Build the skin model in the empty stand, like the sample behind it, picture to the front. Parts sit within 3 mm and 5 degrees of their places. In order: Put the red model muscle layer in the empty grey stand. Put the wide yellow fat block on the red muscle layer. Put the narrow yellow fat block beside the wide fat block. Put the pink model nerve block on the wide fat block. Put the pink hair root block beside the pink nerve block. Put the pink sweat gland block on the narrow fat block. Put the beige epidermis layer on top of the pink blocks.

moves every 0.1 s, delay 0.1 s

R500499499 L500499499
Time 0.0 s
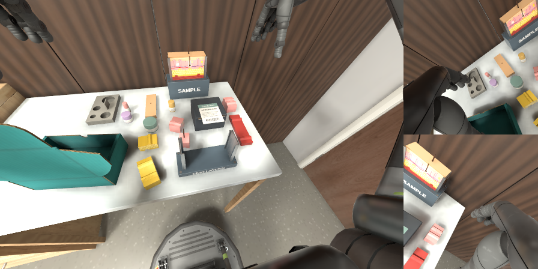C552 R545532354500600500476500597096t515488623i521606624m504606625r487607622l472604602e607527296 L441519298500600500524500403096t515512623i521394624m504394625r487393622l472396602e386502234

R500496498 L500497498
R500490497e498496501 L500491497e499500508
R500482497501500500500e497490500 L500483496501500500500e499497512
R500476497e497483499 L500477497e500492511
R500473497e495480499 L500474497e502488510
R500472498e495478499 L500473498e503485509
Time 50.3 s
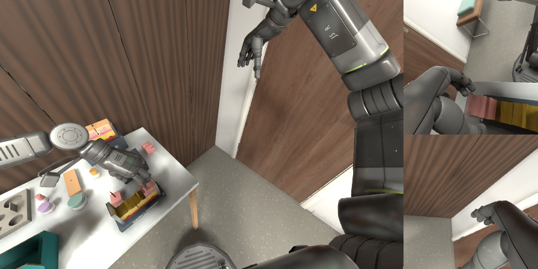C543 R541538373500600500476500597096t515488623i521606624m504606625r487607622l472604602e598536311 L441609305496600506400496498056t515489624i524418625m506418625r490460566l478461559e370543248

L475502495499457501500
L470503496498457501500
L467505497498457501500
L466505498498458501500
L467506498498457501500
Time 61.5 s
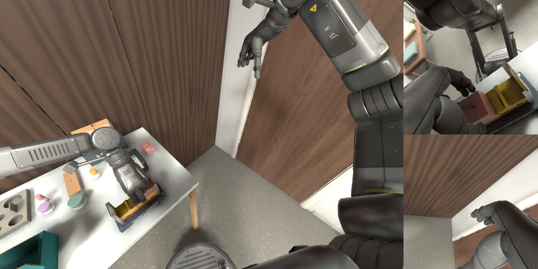C543 R541538373500600500476500597096t515488623i521606624m504606625r487607622l472604602e598536311 L441620302493599508431489571056t514488624i523418625m506417625r490457559l478459554e379550265

L499455502500498500500m500501500r500502506l501502504e499479495
L497455510500493499500t501500500
L493466523501485499500l501501503
L488487539502476499500r500500502
L484504551503469499500e503503505
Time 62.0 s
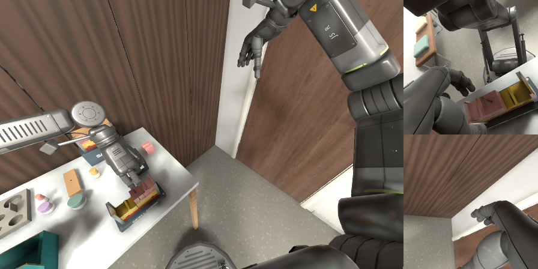C543 R541538373500600500476500597096t515488623i521606624m504606625r487607622l472604602e598536312 L438603311493599508418489556056t515489624i523418625m506418625r490460565l479461559e378543264

L483513556504466499500e504506507
L482513557505464499500e506505510
L483514556505464500500e507506511
L483514556505464500500e510505514
L484514556505465501500e514505517
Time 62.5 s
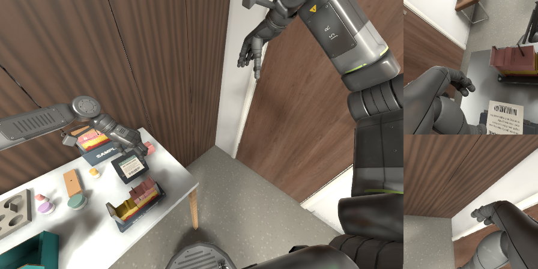C543 R541538373500600500476500597096t515488623i521606624m504606625r487607622l472604602e598536311 L430609339489599508401489499056t515489624i523418625m506418625r490460566l479461559e382546269

L483514557505465501500e516504519
L484513557504465502500
L484513555504466503500
L486512552504468503500
L487511544504473503500
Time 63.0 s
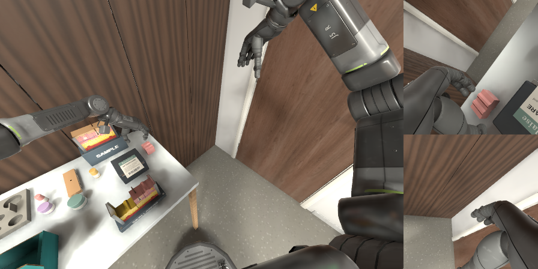C543 R541538372500600500476500597096t515488623i521606624m504606625r487607622l472604602e598536311 L421616367482598505419488443056t515489624i523418625m506418625r490460566l479461559e393548280

L491508531503480502500e523504519
L494504519502488502500
L497501507501495501500
L499500501
hold
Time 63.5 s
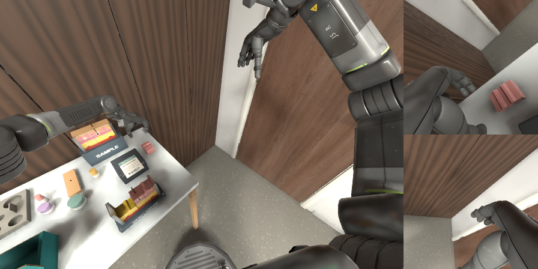C543 R541538372500600500476500597096t515488623i521606624m504606625r487607622l472604602e598536311 L418618377479598503432487428056t515489624i523418625m506418625r490460566l479461559e399550285

L500500499501500500500
hold
hold
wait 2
L499498498
hold
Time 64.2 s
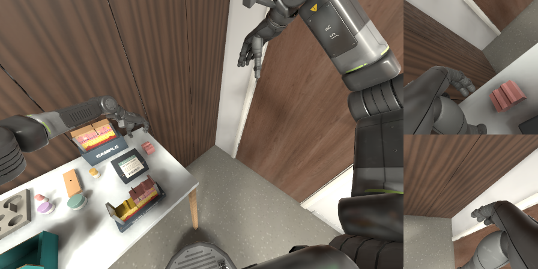C543 R541538372500600500476500597096t515488623i521606624m504606625r487607622l472604602e598536311 L419618377479598503432488428056t515489624i523418625m506418625r490460566l479461559e399550285

L499498498
hold
hold
L502505499t500498500i500502500m500502500
L506512499t500496500
L510522497t500488499i500506500m500506499r500500498l500499499
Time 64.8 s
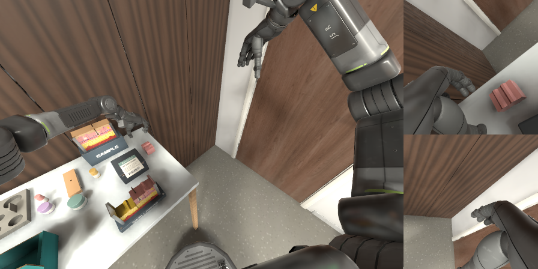C543 R541538372500600500476500597096t515488623i521606624m504606625r487607622l472604602e598536311 L418619377479598503432488427056t515489624i523418625m506418625r490460566l479461559e399550285

L512528496t500497500i500502500m500502500r500500501l500499500
L512530493t500502500m500499500r500500501l500500501
L511527491i500498500m500498500e502510502
L507523492m500499500e502508501
L504521494t500497500i500503500m500503500e503510502
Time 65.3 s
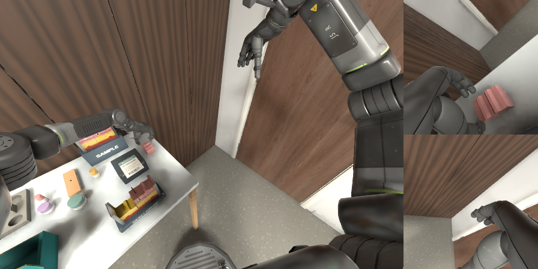C543 R541538372500600500476500597096t515488623i521606624m504606625r487607622l472604602e598536311 L424634374479598503432488428050t515486624i523421625m506420625r490460566l479461560e400556286

L502516496t500491500i500509500m500508500
L500513497t500498500i500502500m500502500
L500506499t500490498i500504499m500503499r500500499l500500499
Lt502476494i499509498m500508497r500500497l501500497
L500499499t504464488i498517496m499516495
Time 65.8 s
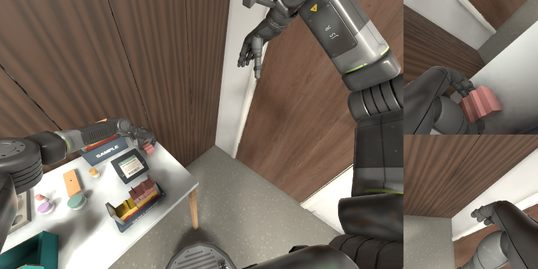C543 R541538372500600500476500597096t515488623i521606624m504606625r487607622l472604602e598536311 L425640374479598503432488427041t515481624i524425625m506424625r490460566l478461559e401560286

Li498518496m499517495r500500497l501499497
Lt504465488i498520495m499519494r500500497l501499497
Lr500500497
Lr500500497l500500498
L500495499t503464487r500500497l500500498
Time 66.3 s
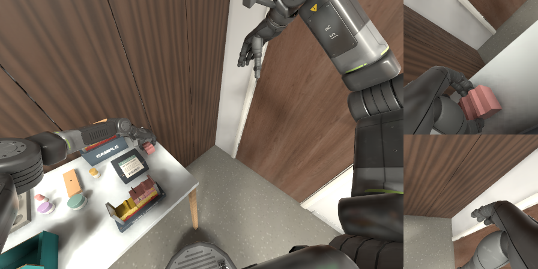C543 R541538372500600500476500597096t515488623i521606624m504606625r487607622l472604602e598536311 L425640374479598503432488428038t515479624i523426625m506426624r490460561l479460555e401560286

L500487499
L500473497500501500500r500499497l500499498
L502459492500503500500
L505451484500508500500e485469489
L510450474500514500500e481467483
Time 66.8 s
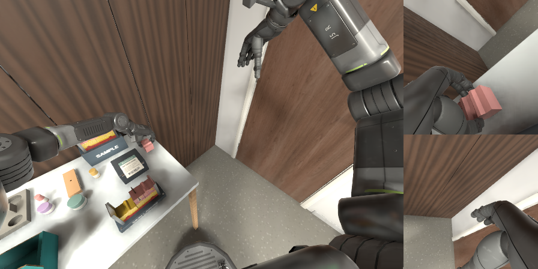C543 R541538372500600500476500597096t515488623i521606624m504606625r487607622l472604602e598536311 L426629372479598504430488429038t515479624i523426625m506426624r490459557l479459552e397551283

L512450466500518500500r499499499l500499499e478471478
L513452461500521499500e478478478
L512456458499522499500e478482474
L510459453499524499500r500498499e478486473
L506466448500526500500e477489470
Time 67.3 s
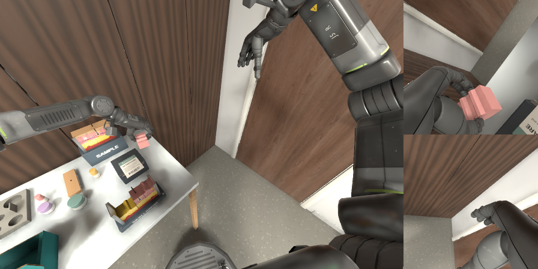C543 R541538372500600500476500597096t515488623i521606624m504606625r487607622l472604602e598536311 L432605354482598511411488456038t515479624i523426625m506426624r490458556l478458551e385539271

L502472443500527500500
L498479440499527499500
L495486438499527499500
L492492437499528499500e479506464
L491496437499528500500e482506465
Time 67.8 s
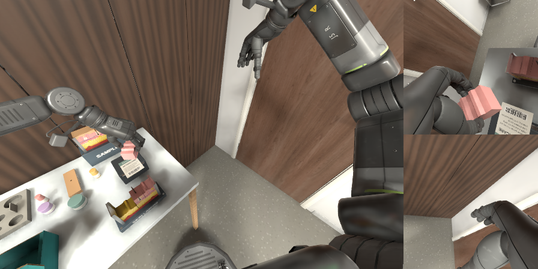C543 R541538373500600500476500597096t515488623i521606624m504606625r487607622l472604602e598536311 L432595326489598519401489501038t515479624i523426625m506426624r490457555l478458551e373539253

L491500438499529500500e484509466
L491506438499531499500e487511469
L494515444498532499500e490512476
L499525455498533500500e495510490
L503528472499528500500
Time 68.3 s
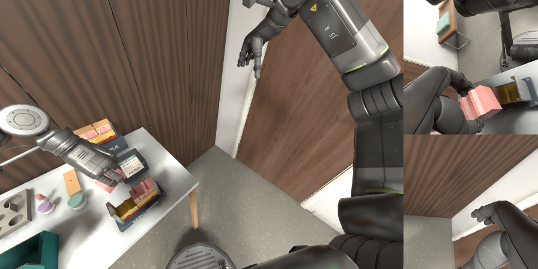C543 R541538373500600500476500597096t515488623i521606624m504606625r487607622l472604602e598536312 L429598297500598521415489551038t515479624i523426625m506426624r490457555l478458551e367544240

L505524488499519500500
L505516498499510500500t502464487
hold
hold
hold
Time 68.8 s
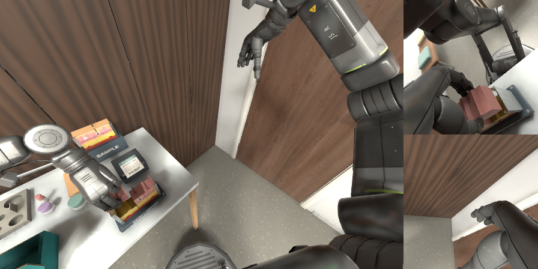C543 R541538373500600500476500597096t515488623i521606624m504606625r487607622l472604602e598536311 L431607292505598519429490570038t514479624i523426625m506426625r490457555l478458551e368546243

hold
hold
hold
L501499500
hold
hold
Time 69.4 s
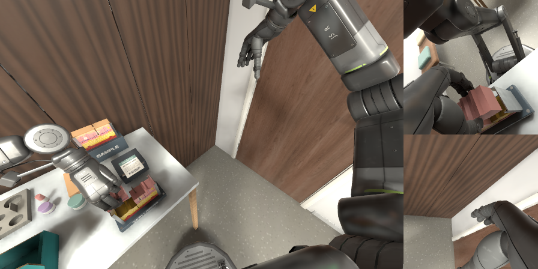C543 R541538373500600500476500597096t515488623i521606624m504606625r487607622l472604602e598536311 L431607293505598519429490570038t514479624i523426625m506426625r490457555l478458551e368546243

hold
L501503499500500499500
L502507499
L502510498500499499500
L501510498
L500509498
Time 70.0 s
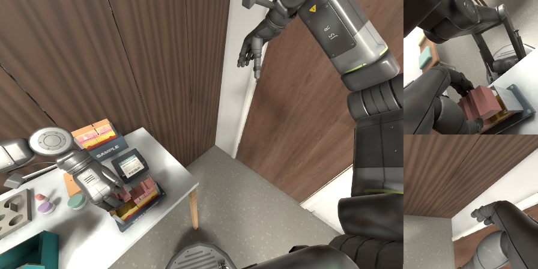C543 R541538373500600500476500597096t515488623i521606624m504606625r487607622l472604602e598536311 L432610292506598519429491569038t514479624i523426625m506426625r490457555l478458551e368548244

L500507499
L500507499
L500507499
L500506499
L500506498
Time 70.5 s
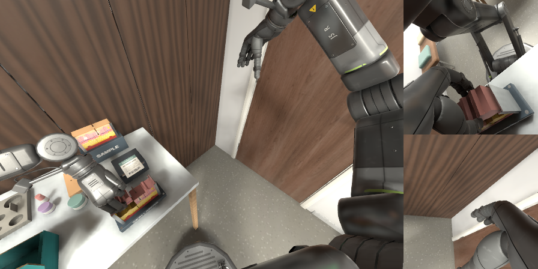C543 R541538373500600500476500597096t515488623i521606624m504606625r487607622l472604602e598536311 L432614292506598519428491569038t514479624i523426625m506426625r490457555l478458551e368549244

L501510498
L501514499
L501515500
L500514500e502502505
L501511499
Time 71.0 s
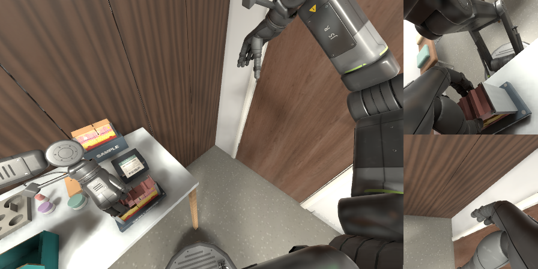C543 R541538373500600500476500597096t515488623i521606624m504606625r487607622l472604602e598536311 L432621293506598519429491569038t514479624i523426625m506426625r490457555l478458551e368552245

L501507499
L501503499
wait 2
Lt502481496i500510499m500509498
Lt501500500i500501500m500501500
Lt500501500i500499500m500499500
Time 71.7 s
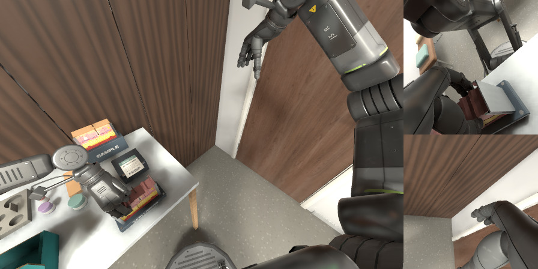C543 R541538373500600500476500597096t515488623i521606624m504606625r487607622l472604602e598536312 L432624293506598519428491569039t514479624i523425625m506425625r490457555l478458551e368552246

Lt500501500i499498500m500499500
Lt500501500i500498500m500498500
Lt500502500i500497500m500497500
L500495499t500508500i500494500m500493500r500501502l500501501
L500487499i500494500r500504503l501503503
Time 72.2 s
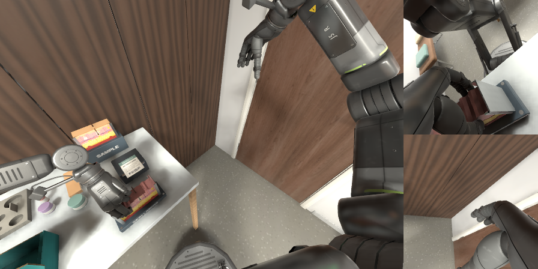C543 R541538373500600500476500597096t515488623i521606624m504606625r487607622l472604602e598536311 L432624293506598519428491569049t514484624i523421625m506420625r490457556l478458551e369552246

L500474499t501505500i501495500m500495500r500501505l501502505
L501461499t501506500i501493500m500493500r500501504
L496454500500498500500i501496500m500496500r500500506l500500502
L488454504500494500500r500501505l500500503e498484488
L474467510500486499500
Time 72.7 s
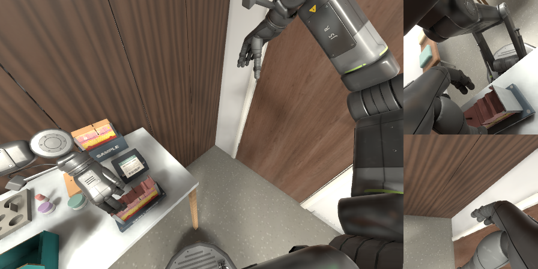C543 R541538373500600500476500597096t515488623i521606624m504606625r487607622l472604602e598536311 L430606293505598520426490567065t515493624i524413625m506412625r490460564l478461556e367546242

L459488516499478499500r500500502l500500503
L448505519499473498500
L445511521499471498500
L444512522500470498500l501500501
L445511522501471499500e498505486
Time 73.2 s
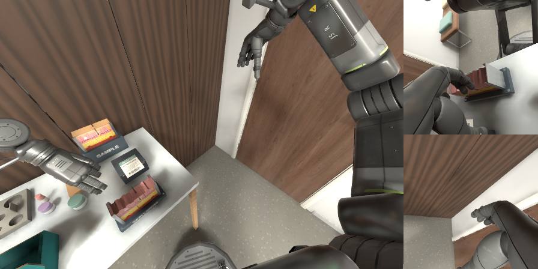C543 R541538373500600500476500597096t515488623i521606624m504606625r487607622l472604602e598536312 L408605302501598519406494533066t515493624i524413625m506412625r490460566l478461559e365548232

L445511521501471499500e499502491
L445510522501471499500
L445511522501471499500
L445511522501471499500
L445511522501471500500
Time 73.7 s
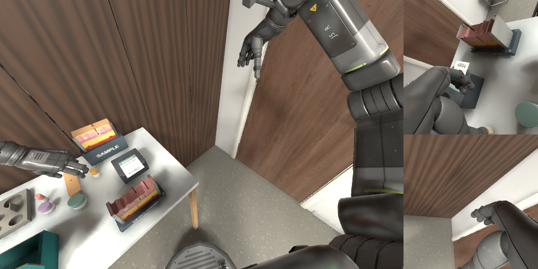C543 R541538373500600500476500597096t515488623i521606624m504606625r487607622l472604602e598536312 L376612314493598518403497477066t515493624i524413625m506412625r490460566l479461560e365551229

L446510522501471500500
L448510521502472500500e501502514
L451509521502473500500
L459507518502478500500
L472505512501485500500
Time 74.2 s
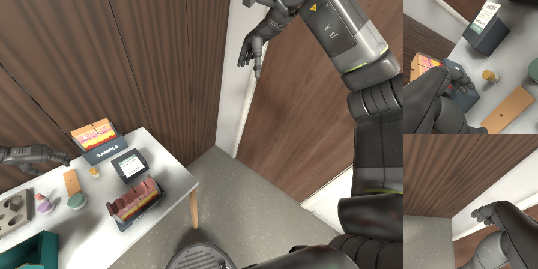C543 R541538373500600500476500597096t515488623i521606624m504606625r487607622l472604602e598536311 L350617325487598515424499436066t515493624i524413625m506412625r490460566l479461560e366553236

L485502506501491500500
L495500502501496501500
hold
hold
hold
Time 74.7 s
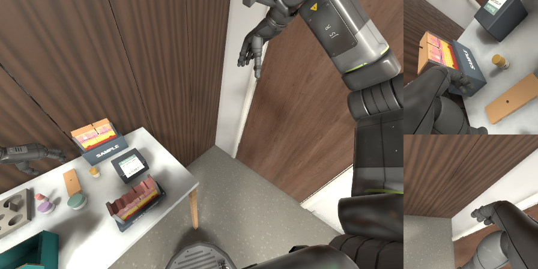C543 R541538373500600500476500597096t515488623i521606624m504606625r487607622l472604602e598536311 L346618326485598515429500430066t515493624i524413625m506412625r490460566l479461560e366554237

hold
hold
L502498500
L503498500
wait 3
L503504498t500496500i500504500m500505500
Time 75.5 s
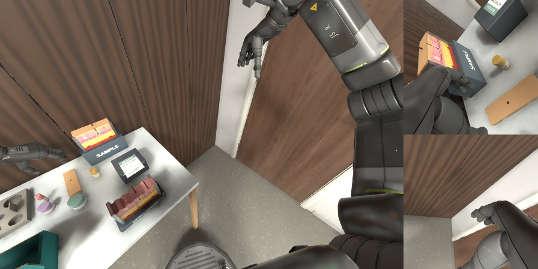C543 R541538373500600500476500597096t515488623i521606624m504606625r487607622l472604602e598536311 L347618327485598515429500430066t515493624i524413625m506412625r490460566l479461560e366554237

L506512496t500490500i499505500r500500499l500500499
L511523493t500498500i500502500m500502500r499500500l500501500
L514531492t500494500i500503500m500503500r500500499l500500499
L515536493t500502500i500501500m500501500r500500501l500500501e500509497
L513536494500500499500e501509502
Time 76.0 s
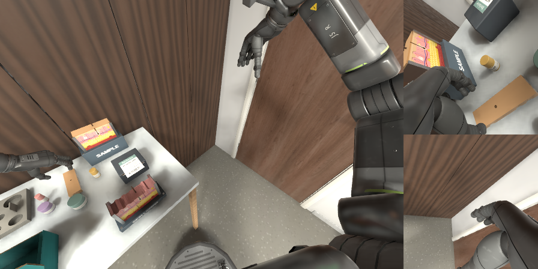C543 R541538373500600500476500597096t515488623i521606624m504606625r487607622l472604602e598536312 L351631324485598515429500430054t515487624i524418625m506418625r490460566l479461559e366557235

L508531496i500499500m500499500
L504525497t500497500i500503500m500503500
L502517499t500491500i500509500m500508500
L501511499t500499500i500501500m500502500
L500506499t501490499i500505499m500504499r500500498l500500498
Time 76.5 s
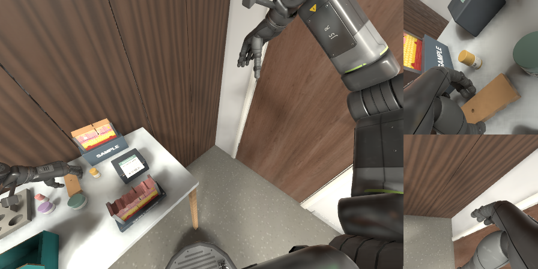C543 R541538373500600500476500597096t515488623i521606624m504606625r487607622l472604602e598536311 L353643323486598514429500430045t515483624i524423625m506423625r490460567l479461560e366562237

Lt500499500i500503500m500502500r500500499l500500499
Lt500496500i500505500m500504500
Lt500501500i500500501m500500501r500500501
Lt501484497i499506499m500505499r500500499l501500499
Lt503470492i499513497m500512496r500500497l501500497
Lt504463487i498518495m500517494
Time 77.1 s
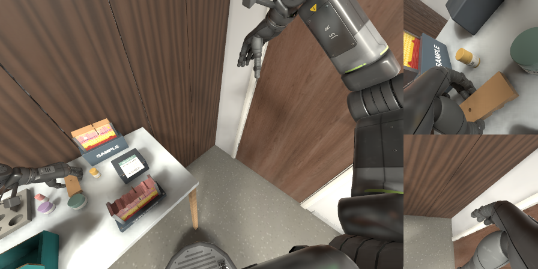C543 R541538373500600500476500597096t515488623i521606624m504606625r487607622l472604602e598536311 L353644323486598515429500430040t515479624i524425626m506425625r490460565l479461559e367563237

L501494499t503465488r500500497l501500497
L501485499t503464487i498520495m499519494r500500497l501499498
L505473498500502500500t503466488m499518494l501499498
L513461496500506501500t503468489i499518496m499517495r500500497l500500498
L526458492500513500500t502471491i499516497m500514496l500500498
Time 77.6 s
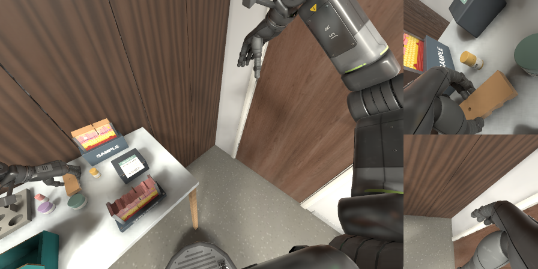C543 R541538373500600500476500597096t515488623i521606624m504606625r487607622l472604602e598536311 L354637323486598515428500431038t515478624i524426625m506426625r490460561l479460554e366559234

L540463487500520500500t502474492i499514497m500513496r500499497l500500498e497483484
L551470484500526500500t502477494i498513498m500512497l500499498
L555473483500528500500t502479495i498512498m499511498
L556474483499528500500t502480495i499511498m499510497r499499499l500499499
L556474483500528500500t502481496i499510498l500499499
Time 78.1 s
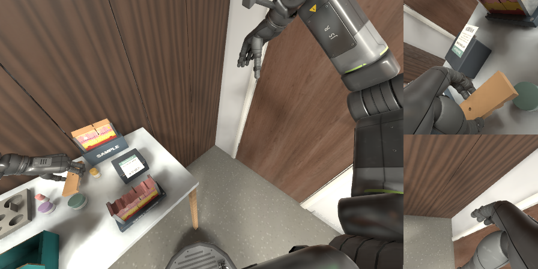C543 R541538373500600500476500597096t515488623i521606624m504606625r487607622l472604602e598536312 L376621317492598520407500464039t515479624i523426626m506425625r490459557l479459552e364553228

L556475483500529499500t501482496m500509497r500499499
L556474483500529499500t501480495r500498499e501492509
L556474483499528500500t501477494i499511497m500510497e502490514
L557474484499527500500t502475493i499512497e504490517
L557477484499527499500t502474493i499513497m499511497e505491522
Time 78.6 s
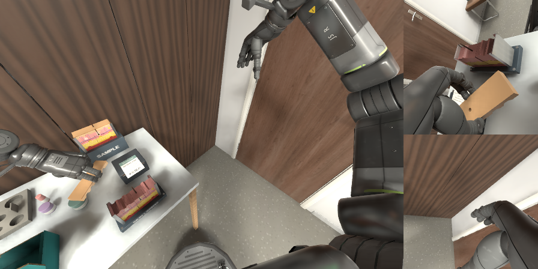C543 R541539373500600500476500597096t515488623i521606624m504606625r487607622l472604602e598537312 L405609309502598521401499512039t515479624i523426625m506426625r490457556l478458551e365550232

L557479485500528499500t502472492i499514497m499512496e507489527
L555485485500530500500
L553493485500531500500
L544499488500528499500
L531502492500520499500
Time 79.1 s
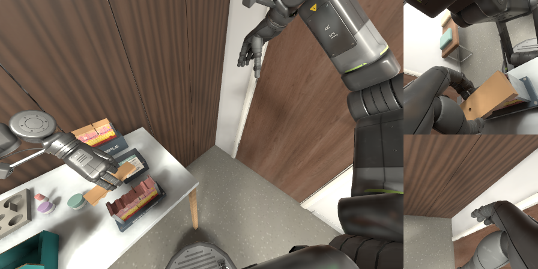C543 R541538373500600500476500597096t515488623i521606624m504606625r487607622l472604602e598536311 L432601301511598517420499559038t515479624i524426625m506426625r490457556l478458551e370545248

L517502495500512499500
Lt502473493i499513498m500512497
L501499498
hold
Lt502476494m500511497
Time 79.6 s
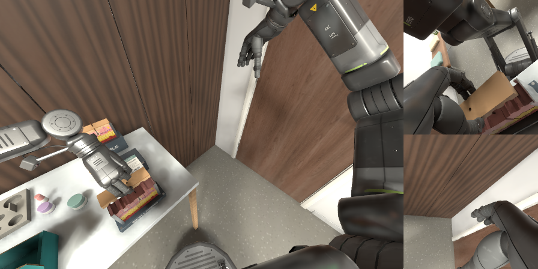C543 R541538373500600500476500597096t515488623i521606624m504606625r487607622l472604602e598536311 L439602299515598515430500571038t515479624i524426626m506425625r490457556l478458551e371546252

Lt502478494i498512497
Lt501480495i498511498m500510497
L499499499i499510498m499509497
Li499511498
Lt502479495
hold
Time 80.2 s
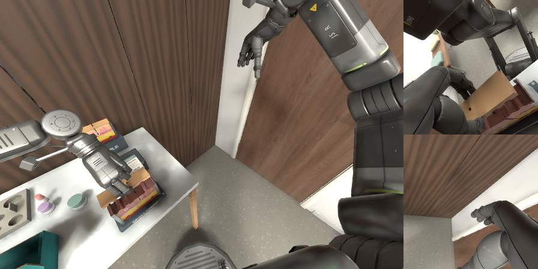C543 R541538373500600500476500597096t515488623i521606624m504606625r487607622l472604602e598536311 L439602299515598515429500571039t515479624i524426625m506425625r490457556l478458551e371546252

L500499499t502477494i499512497m500511497
hold
L500500499
L500503500
L501506500501501500500t502476493i499513498
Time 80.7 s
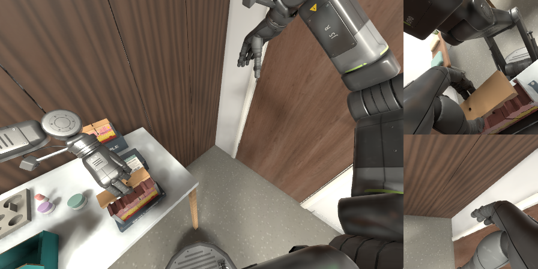C543 R541538373500600500476500597096t515488623i521606624m504606625r487607622l472604602e598536311 L439603299515598515429500571039t516479624i524426625m506425625r490457556l478458551e371546252

L501507500t502475493
L501507500
L500507500e501501502
L500507499e500499500
L500508499501500500500t501477494
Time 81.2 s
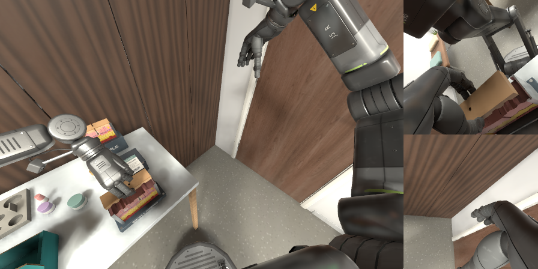C543 R541538373500600500476500597096t515488623i521606624m504606625r487607622l472604602e598536311 L439607300515598516430499571038t516479624i524425626m506425625r490457556l478458551e372547253

L500510498
L500512498
L500515498
L500513499
L500510499t502478494i498512497m500510497
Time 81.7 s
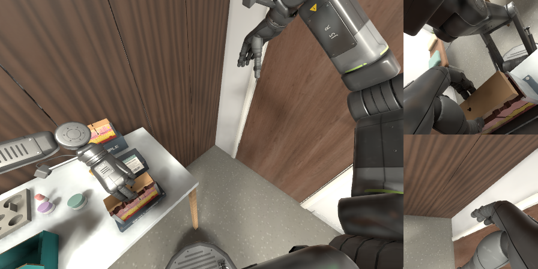C543 R541538373500600500476500597096t515488623i521606624m504606625r487607622l472604602e598536311 L439612300515598516430499571039t515479624i524426626m506425625r490457556l478458551e372549253

L500508499
L500508499
L500507499t502476494
L500506498t502475493i499513497m499512497
hold
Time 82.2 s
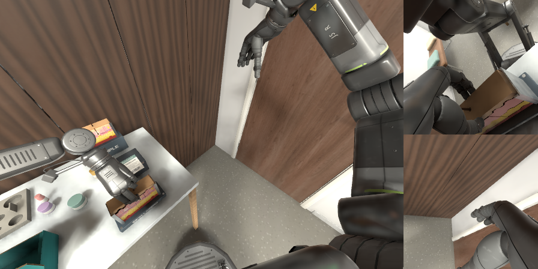C543 R541538373500600500476500597096t515488623i521606624m504606625r487607622l472604602e598536311 L439618300515598516430499571039t515479624i523425625m507425625r490457556l478458551e372552253

L500500499
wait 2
L500500499t501487497i500507499m500506499
Lt499500500i500501500m500501500
Lt500501500i500499500m500499500
Lt500501500i500498500m500498500
Lt500501500i500498500m500498500
Lt500501500i500498500m500498500
L500495499t500507500i500495500m500495500r500501501l500501501
